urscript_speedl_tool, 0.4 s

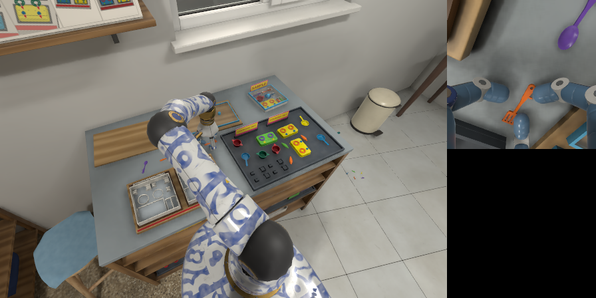R -70 778 629, -1 100 -1, -42 0 91, 31, tips 0 -23 133, 19 11 133, -22 13 134. Base. Camera 782, 0 79 61, 100 0 0

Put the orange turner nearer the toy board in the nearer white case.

speedl(in_tool([0.002, 0.002, 0.005, 0.00, 0.00, 0.00]), a=5)
rq_move(188)
set_thumb([0.000, 0.000, 0.000])
set_index([0.000, 0.000, 0.000])
set_middle([0.003, -0.001, -0.005])
set_base([0.000, 0.000, 0.000])
